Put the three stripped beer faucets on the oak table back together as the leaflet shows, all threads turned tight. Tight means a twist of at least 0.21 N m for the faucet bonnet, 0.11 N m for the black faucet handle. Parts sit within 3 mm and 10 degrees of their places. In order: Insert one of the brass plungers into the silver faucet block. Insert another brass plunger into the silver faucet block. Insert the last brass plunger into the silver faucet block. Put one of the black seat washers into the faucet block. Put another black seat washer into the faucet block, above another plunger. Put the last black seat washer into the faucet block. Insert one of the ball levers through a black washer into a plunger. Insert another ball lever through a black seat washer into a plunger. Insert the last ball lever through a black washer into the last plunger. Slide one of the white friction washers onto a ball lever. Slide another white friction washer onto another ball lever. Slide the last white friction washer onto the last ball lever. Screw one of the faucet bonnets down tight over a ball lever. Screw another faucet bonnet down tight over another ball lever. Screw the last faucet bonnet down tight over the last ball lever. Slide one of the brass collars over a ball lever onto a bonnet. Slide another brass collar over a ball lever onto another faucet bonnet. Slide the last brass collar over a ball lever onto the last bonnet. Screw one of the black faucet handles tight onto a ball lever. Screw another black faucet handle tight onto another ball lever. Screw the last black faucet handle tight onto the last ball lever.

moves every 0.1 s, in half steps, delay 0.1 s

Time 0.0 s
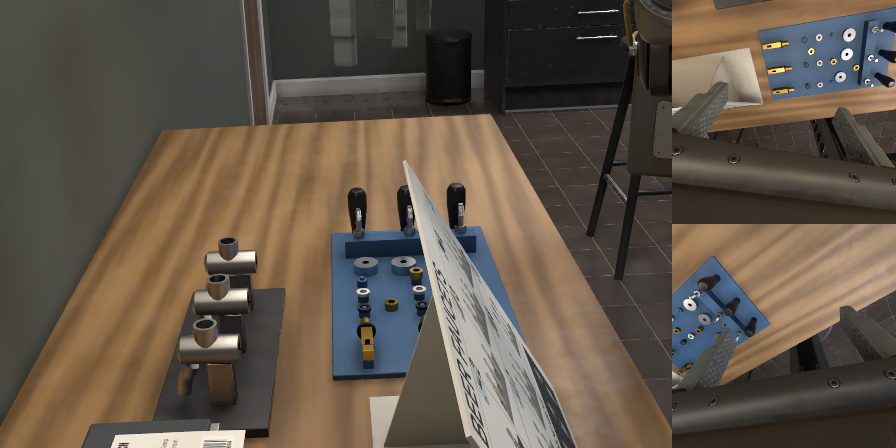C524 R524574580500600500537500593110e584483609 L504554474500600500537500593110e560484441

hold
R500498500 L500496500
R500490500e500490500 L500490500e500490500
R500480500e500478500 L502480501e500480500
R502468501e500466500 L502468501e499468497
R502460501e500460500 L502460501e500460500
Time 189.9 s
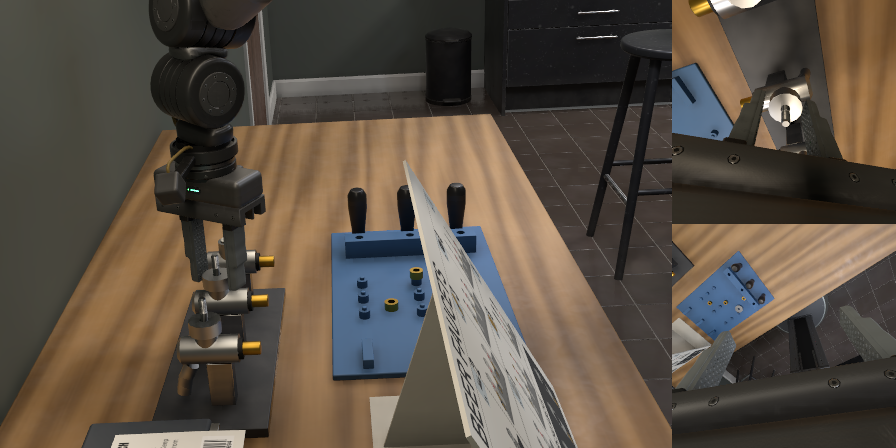C524 R524515580500600500537500593110e585425609 L461615471500600500409500541039e505507449

L500500500500384500500
L500500500500384500500
L500498500500386500500
L500498500500384500500
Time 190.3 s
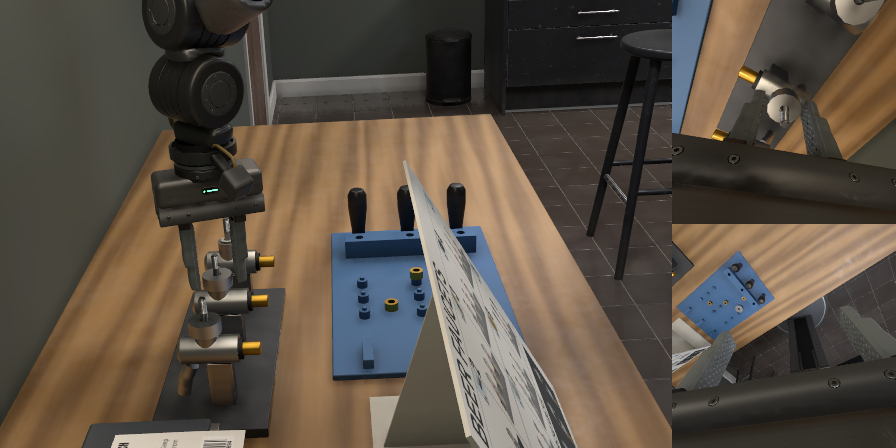C524 R524515579500600500537500593110e585425609 L461615471500600500407500463040e506512448

L502500501500384500500
L500500500500384500500
L500500500500384500500e506510495
L500500500500386500500
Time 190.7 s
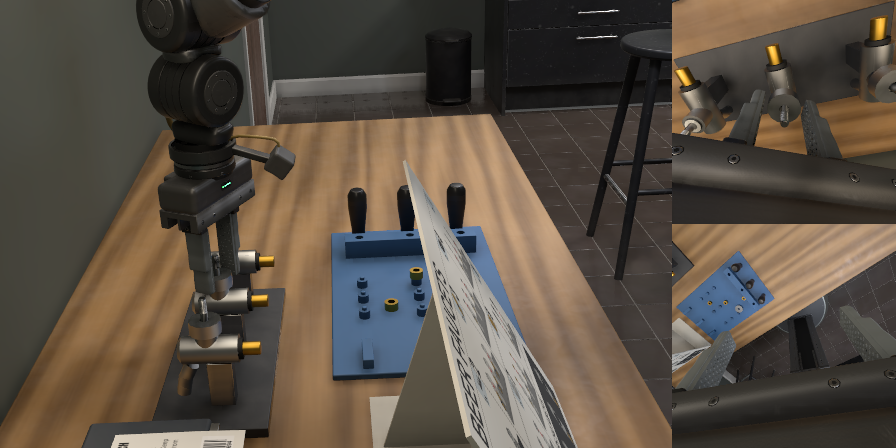C524 R524515580500600500537500593110e585425609 L461615471500600500464500407040e507516446

L501500503500386500500
L502500501500384500500
L500500500500384500500
L500500500498384499500
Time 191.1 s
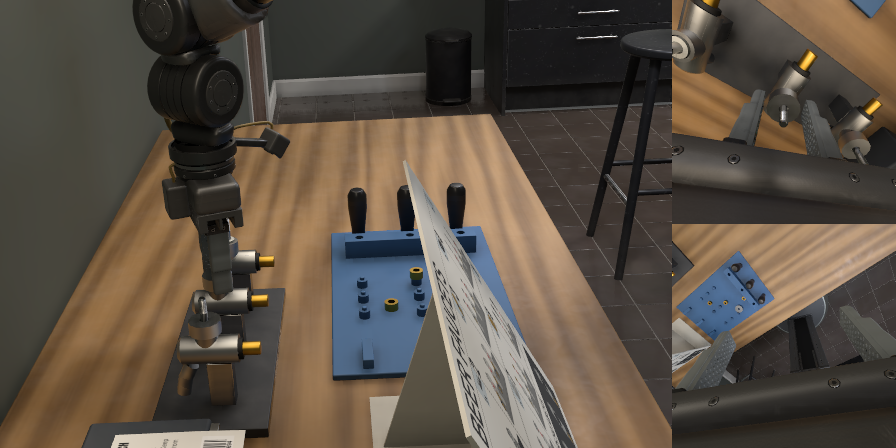C524 R524515580500600500537500593110e585425609 L461615471500600500551500414040e509520445

L500500500498384499500
L500500500500384500500
L502500501500384500500
L502500501500384500500
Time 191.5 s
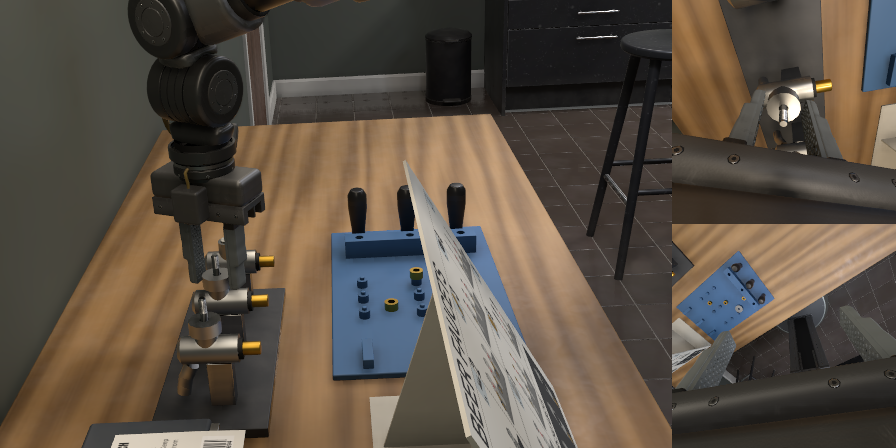C524 R524515580500600500537500593110e585425609 L461615471500600500598500479040e510523445

L499498502500386500500e502508501
L500500500500384500500
L500498500500384500500
L502500501500384500500e503508499
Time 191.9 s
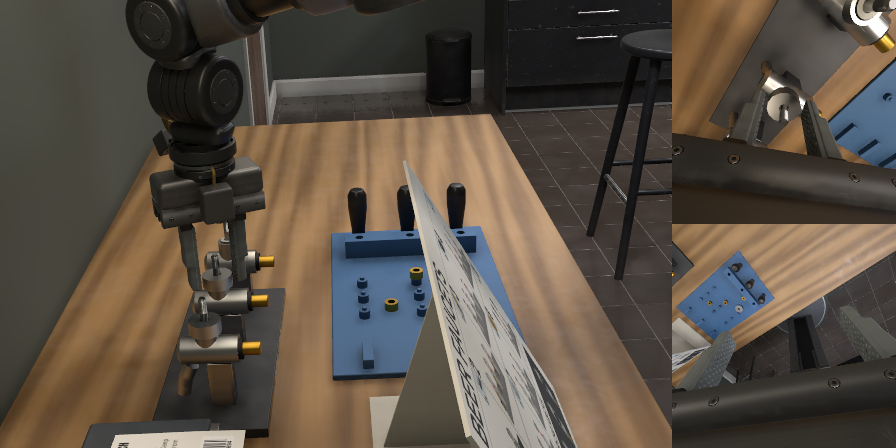C524 R524515579500600500537500593110e585425609 L461615471500600500588500547040e510525445

L499500502500386500500
L500500500500384500500e500500500
L502500501500384500500e501496498
L502498501500384500500
